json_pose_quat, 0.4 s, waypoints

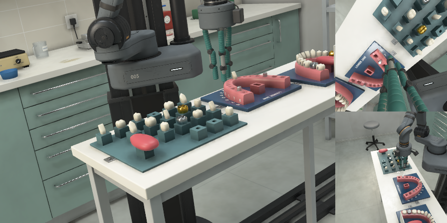R 289 217 67, -1 -1 -100, 44 -90 0, 25. Base. Camera 1458 -62 390, -94 9 -32, 14 98 -14
{"arm": {"position": [0.289, 0.217, 0.067], "rotation": [0.003, 0.975, 0.224, -0.004], "gripper": 0.025}, "base": [0.000, 0.000, 0.000]}

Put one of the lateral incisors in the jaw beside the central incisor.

{"arm": {"position": [0.377, 0.168, 0.053], "rotation": [0.004, 0.967, 0.253, -0.004]}}
